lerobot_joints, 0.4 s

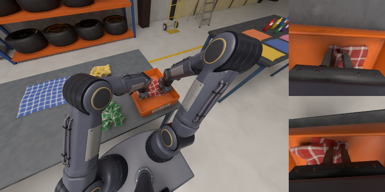R joints 7 15 -17 120 -20 27 -99, 393 -347 845, 21 0 -98, -98 0 -21, 20. L joints -54 60 -5 81 -24 50 -24, 415 -183 848, 21 0 -98, 98 0 21, 27. Torso joints 452. Base. Head -25 56. Camera 36 -32 1454, 50 -24 -83, -42 -91 0
{"right_j1.pos": 7.0, "right_j2.pos": 15.3, "right_j3.pos": -16.9, "right_j4.pos": 120.1, "right_j5.pos": -19.7, "right_j6.pos": 27.5, "right_j7.pos": -98.6, "right_grip.pos": 18, "left_j1.pos": -54.0, "left_j2.pos": 59.8, "left_j3.pos": -4.5, "left_j4.pos": 81.0, "left_j5.pos": -23.8, "left_j6.pos": 49.6, "left_j7.pos": -23.7, "left_grip.pos": 24, "t1.pos": 452.3, "forward.pos": 0.0, "left.pos": 0.0, "turn_left.pos": 0.0, "pan.pos": -25.1, "tilt.pos": 56.1}

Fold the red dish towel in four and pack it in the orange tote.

{"right_j1.pos": 6.3, "right_j2.pos": 15.5, "right_j3.pos": -17.1, "right_j4.pos": 119.5, "right_j5.pos": -20.0, "right_j6.pos": 29.8, "right_j7.pos": -97.9, "right_grip.pos": 18, "left_j1.pos": -53.8, "left_j2.pos": 59.8, "left_j3.pos": -3.7, "left_j4.pos": 80.6, "left_j5.pos": -23.1, "left_j6.pos": 51.1, "left_j7.pos": -24.1, "left_grip.pos": 24, "t1.pos": 452.3, "forward.pos": 0.0, "left.pos": 0.1, "turn_left.pos": 0.0, "pan.pos": -24.9, "tilt.pos": 56.0}
